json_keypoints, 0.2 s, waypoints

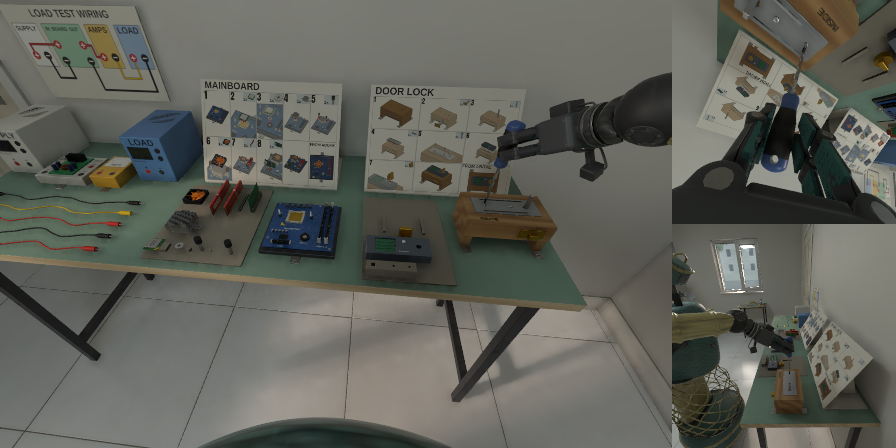R 730 -259 1052, 72 31 -62, -42 91 -3, 32. Camera 131 13 1343, 73 12 -68, 16 -99 0
{"arm": {"points": [642.8, -296.0, 1126.3, 740.6, -282.7, 1053.3, 718.9, -235.2, 1051.5]}}

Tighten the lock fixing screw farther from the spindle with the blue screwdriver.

{"arm": {"points": [634.4, -257.8, 1123.8, 728.9, -263.8, 1049.4, 727.7, -243.8, 1048.9]}}
